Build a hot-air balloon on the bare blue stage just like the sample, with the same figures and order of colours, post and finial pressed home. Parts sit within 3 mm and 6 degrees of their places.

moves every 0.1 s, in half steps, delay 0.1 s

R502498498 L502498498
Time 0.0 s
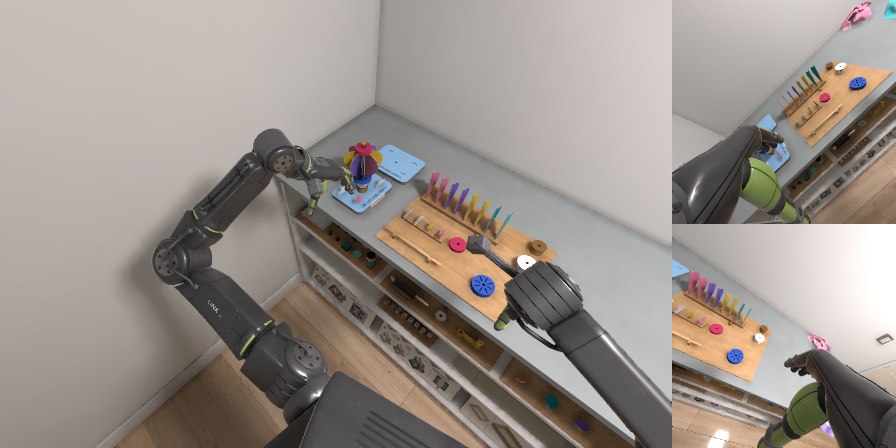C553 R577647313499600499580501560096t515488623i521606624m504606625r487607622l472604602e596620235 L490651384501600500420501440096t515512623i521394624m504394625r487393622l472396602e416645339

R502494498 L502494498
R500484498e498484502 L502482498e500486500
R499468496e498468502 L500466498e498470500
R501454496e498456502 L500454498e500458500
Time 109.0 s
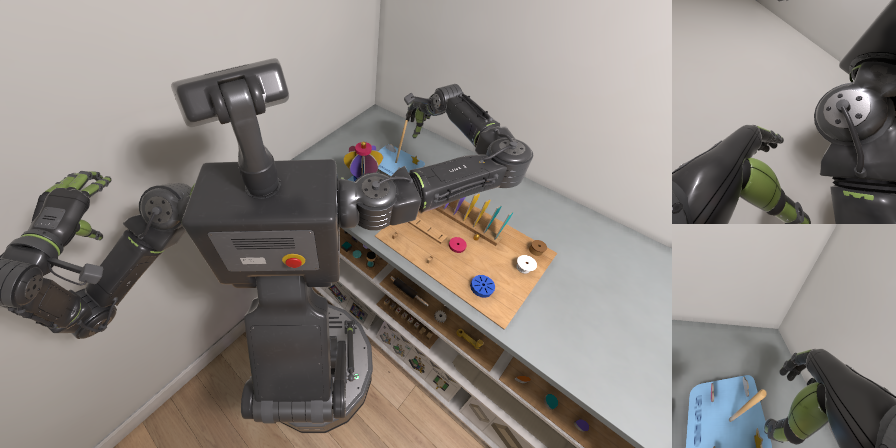C553 R557682493483598508496491600064t515507624i524586625m506586625r491540566l479539560e590634393 L374627360486571569483567428096t515512623i521394624m504394625r487393622l472396602e351677326

R490466501503538492500
R490466501503538492500
R490464501503538492500
R490464501501538492500e488478528
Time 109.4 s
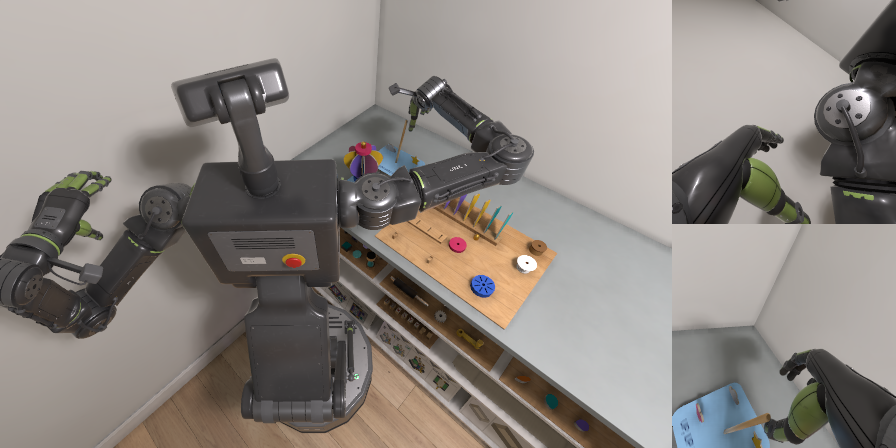C553 R556675493492599514524488596064t515507624i524586625m506586625r491540566l479539560e589632394 L374627360486571569483567428096t515512623i521394624m504394625r487393622l472396602e351677326

R490464501499538492500
R490464501499538492500
R488466502499536492500
R490468501499536492500
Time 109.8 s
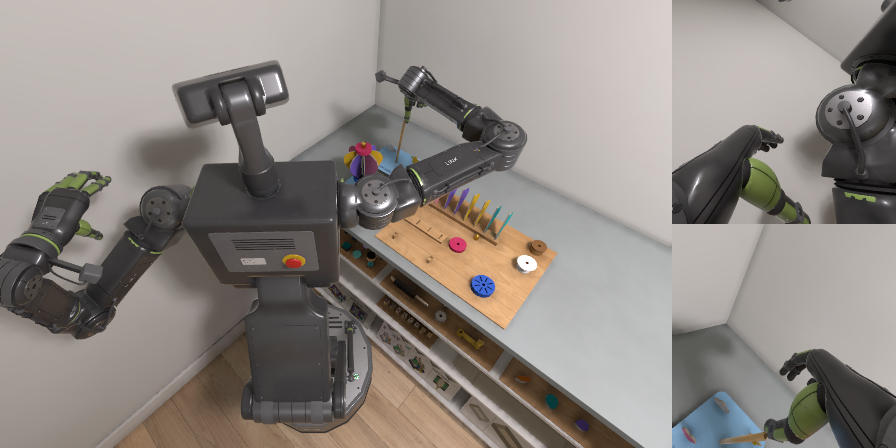C553 R555667493503599516549485586064t515507624i524586625m506586625r491540566l479539560e586628400 L374627360486571569483567428096t515512623i521394624m504394625r487393622l472396602e351677325

R492470503497532492500
R492474503497526492500
R494486501499516496500
hold
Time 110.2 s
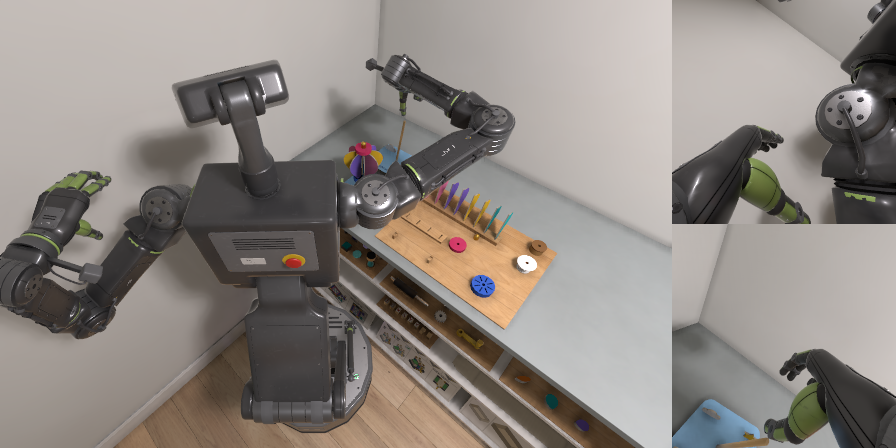C553 R553661493511598513565482574064t515507624i524586625m506586625r491540566l479539560e581623409 L373627360486571569483567428096t515512623i521394624m504394625r487393622l472396602e351677325

R502500500
hold
hold
hold
hold
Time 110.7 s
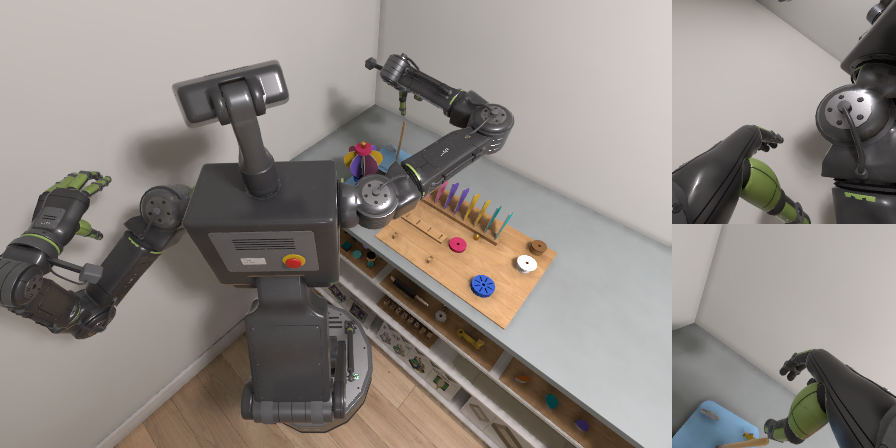C553 R553661493511598513566482573064t515507624i524586625m506586625r491540566l479539560e581623409 L374627360486571569483567428096t515512623i521394624m504394625r487393622l472396602e351677325

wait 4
R500500502
hold
hold
R500500500
hold
R500502500
R500510502
R500520502
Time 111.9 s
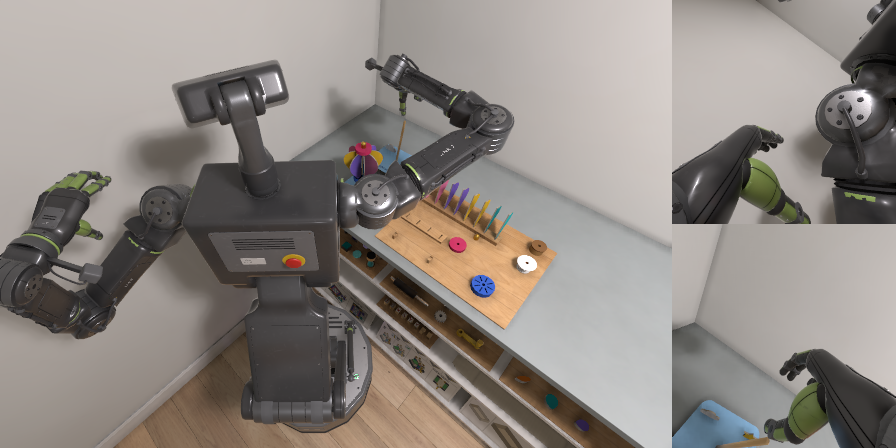C553 R553662493511598513566482573064t515507624i524586625m506586625r491540566l479539560e581623409 L374627360486571569483567428096t515512623i521394624m504394625r487393622l472396602e351677325

R500518502
R500512502
R500510500
R498508500
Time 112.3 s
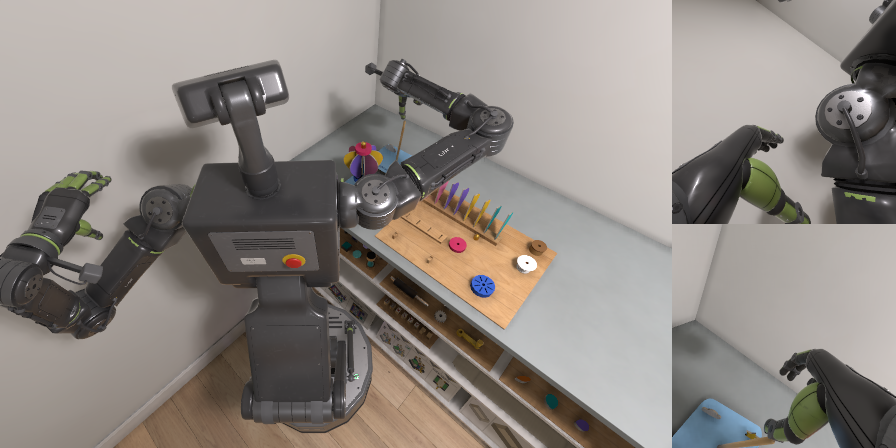C553 R553665493512598513566482573064t515507624i524586625m506586625r491540566l479539560e581625409 L374627360486571569483567428096t515512623i521394624m504394625r487393622l472396602e351677325

R498504500
hold
R500500502
hold
hold
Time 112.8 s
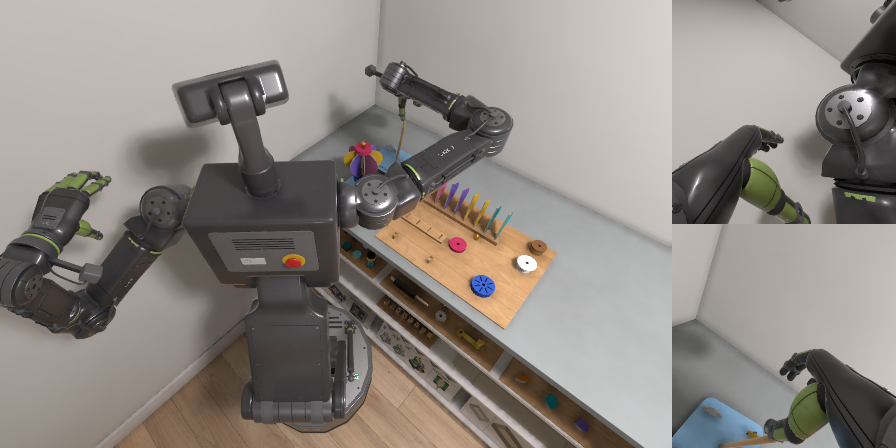C553 R553666493511598513566482573064t515507624i524586625m506586625r491540566l479539560e581625409 L374627360486571569483567428096t515512623i521394624m504394625r487393622l472396602e351677325

hold
R500474500e498484498
R500454500
R500464500
hold
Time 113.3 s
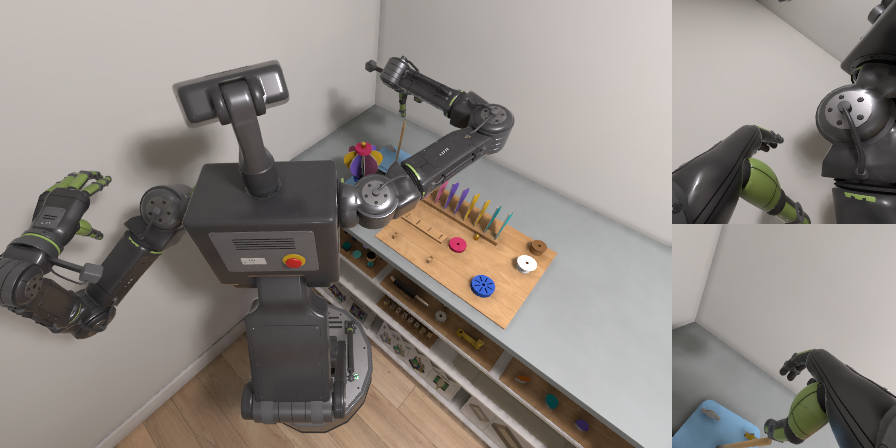C553 R553661493511598514566482573064t515507624i524586625m506586625r491540566l479539560e581623409 L374627360486571569483567428096t515512623i521394624m504394625r487393622l472396602e351677325

hold
hold
hold
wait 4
R504510487
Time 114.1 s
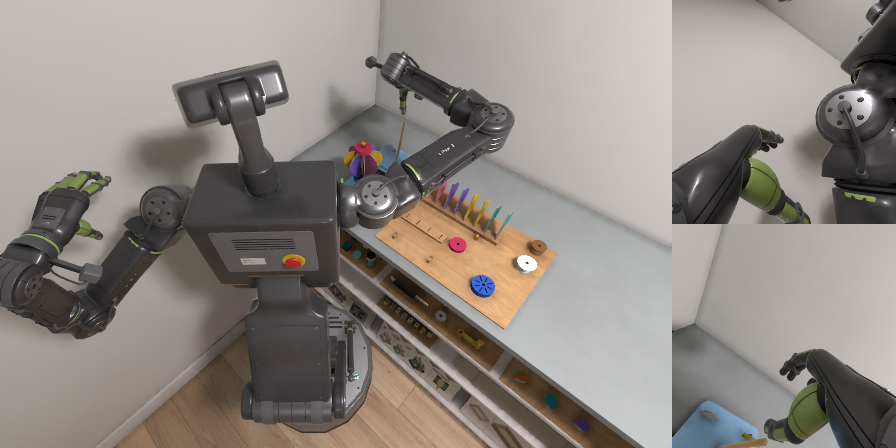C553 R553660493511598513566482573064t515507624i524586625m506586625r491540566l479539560e581622409 L374627360486571569483567428096t515512623i521394624m504394625r487393622l472396602e351677325

R509520477
R507522481
R505518491
R500514498
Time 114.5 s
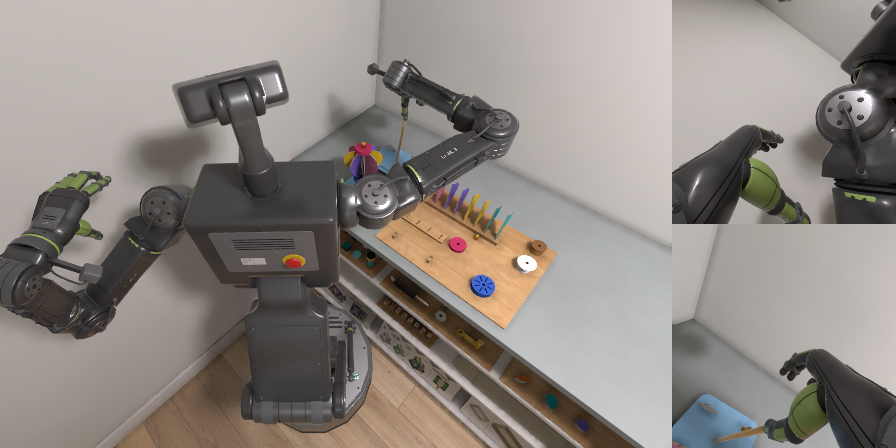C553 R555664489511598514566482573064t515507624i524586625m506586625r491540566l479539560e583624406 L374627360486571569483567428096t515512623i521394624m504394625r487393622l472396602e351677325

R498508502
R497504508
R496502513
R496500513
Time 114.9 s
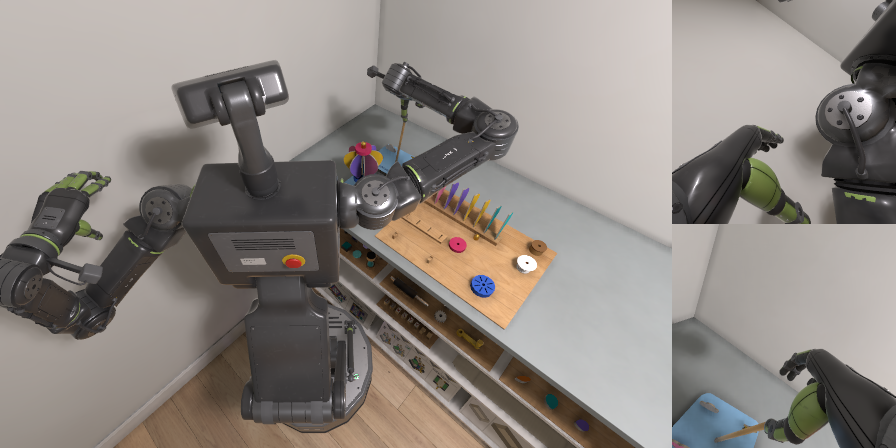C553 R555665490511598513566482573064t514507624i524586625m506586625r491540566l479539560e583625406 L373627360486571569483567428096t515512623i521394624m504394625r487393622l472396602e351677325

R494500513
R494498515
R494498513
R495498511
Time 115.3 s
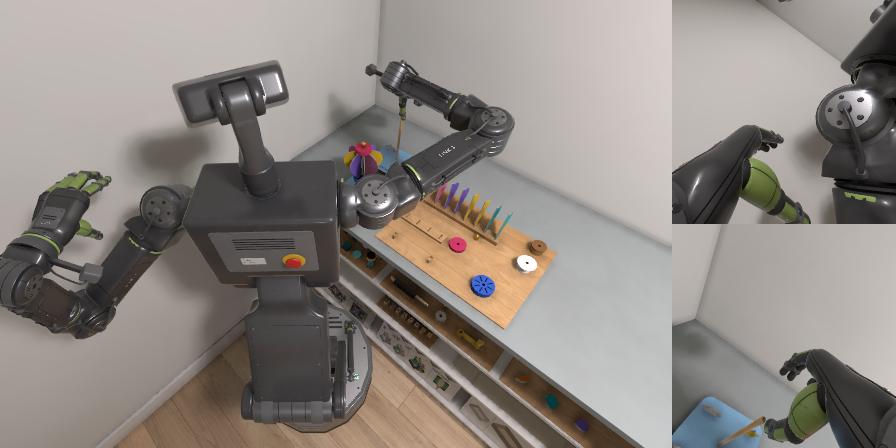C553 R553665493511598513566483573064t515507624i524586625m506586625r491540566l479539560e581624409 L374627360486571569483567428096t515512623i521394624m504394625r487393622l472396602e351677325

R495500511
R497504508
R499506504
R500504500
